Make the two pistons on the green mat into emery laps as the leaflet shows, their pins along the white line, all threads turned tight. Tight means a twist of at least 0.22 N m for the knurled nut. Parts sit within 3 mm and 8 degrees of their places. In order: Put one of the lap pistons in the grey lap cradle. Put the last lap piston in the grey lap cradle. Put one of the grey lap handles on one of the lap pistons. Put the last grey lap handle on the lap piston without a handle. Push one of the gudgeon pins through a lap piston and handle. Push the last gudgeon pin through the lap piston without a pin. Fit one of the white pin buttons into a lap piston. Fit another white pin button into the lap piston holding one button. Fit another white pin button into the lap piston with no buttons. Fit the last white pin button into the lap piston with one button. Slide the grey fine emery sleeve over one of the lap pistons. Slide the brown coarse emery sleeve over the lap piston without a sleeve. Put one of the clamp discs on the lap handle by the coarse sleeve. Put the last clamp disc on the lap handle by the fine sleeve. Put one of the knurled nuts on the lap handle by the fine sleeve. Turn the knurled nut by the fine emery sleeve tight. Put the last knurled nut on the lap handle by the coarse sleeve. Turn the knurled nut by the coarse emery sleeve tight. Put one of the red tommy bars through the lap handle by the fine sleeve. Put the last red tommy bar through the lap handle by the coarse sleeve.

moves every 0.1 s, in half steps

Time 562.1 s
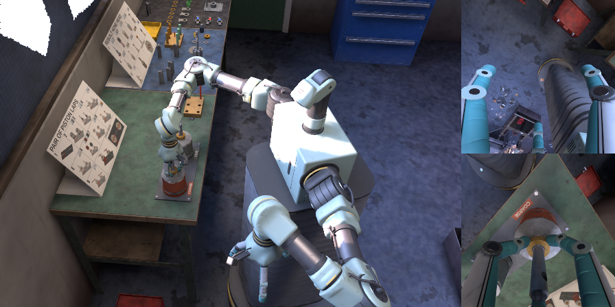C548 R449819519500600498402499479031t500477646i522511646m480513646e473747585 L526753379500600500413500549142t500582647i571459647m429459647e579724344

hold
hold
hold
R502496502500512500500
R502496502500522500500
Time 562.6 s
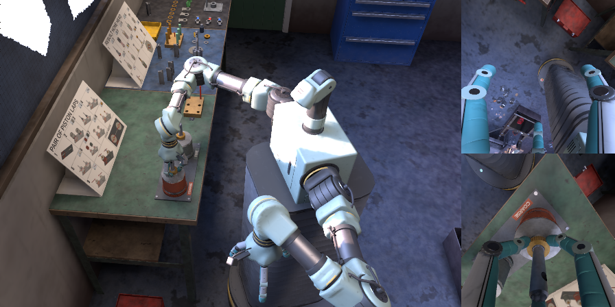C548 R449819519500600499402499480031t500477646i521511646m480513646e473747585 L526753379500600500413500549142t500582647i571459647m429459647e579724344

R502496502500532500500i469489482m524479483
R502498502500534500500
R502498502498532500500
R502496502498528500500
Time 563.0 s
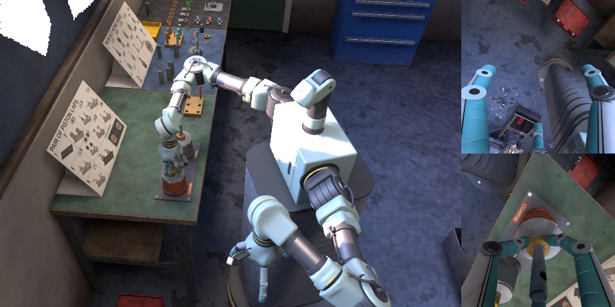C548 R449820519500600499400500499031t500477646i522510646m481513646e473746584 L526753379500600500413500549142t500582647i571459647m429459647e579724344

Ri468491482m523478483
R502496502500510500500
Rm522476483
hold
hold
